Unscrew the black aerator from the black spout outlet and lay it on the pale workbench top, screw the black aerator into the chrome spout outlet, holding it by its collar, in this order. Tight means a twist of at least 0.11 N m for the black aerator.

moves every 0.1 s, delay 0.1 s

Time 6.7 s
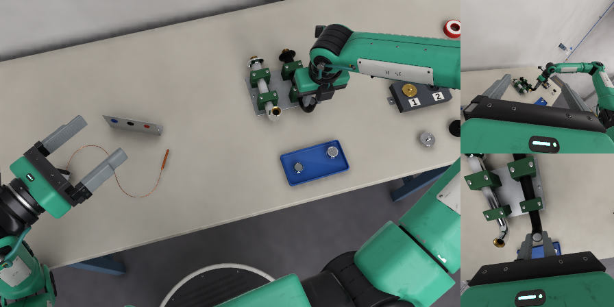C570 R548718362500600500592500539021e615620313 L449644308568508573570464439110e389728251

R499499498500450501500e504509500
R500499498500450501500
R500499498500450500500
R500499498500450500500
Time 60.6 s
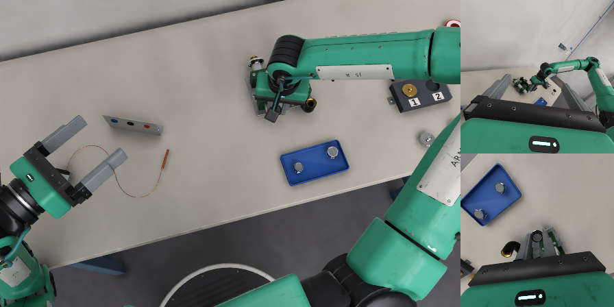C570 R527718356500600500401500514023e602619324 L449644308568508573570464439110e389728251

R501499499500537500500
R501499499500549499500
R501499499500552499500
R501499499500552499500e494493501
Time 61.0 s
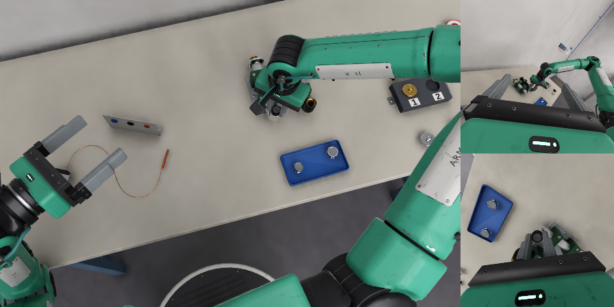C570 R526718357500600500423500564023e599615324 L449644308568508573570464439110e389728251

R501499499500552499500
R502499499500553499500
R502499499500553499500
R502499499500552499500
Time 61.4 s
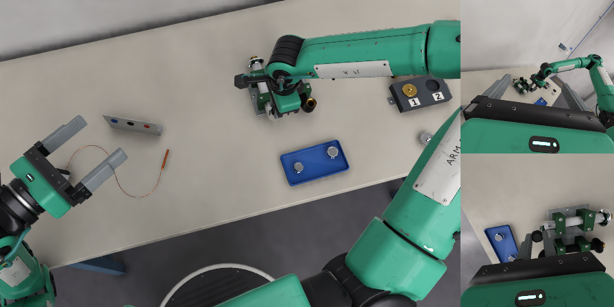C570 R526718357499600500491500600023e597611323 L449644308568508573570464439110e389728251

R502499499500552499500e490491501
R502499499500553499500
R502499498499553499500
R502499498499552499500
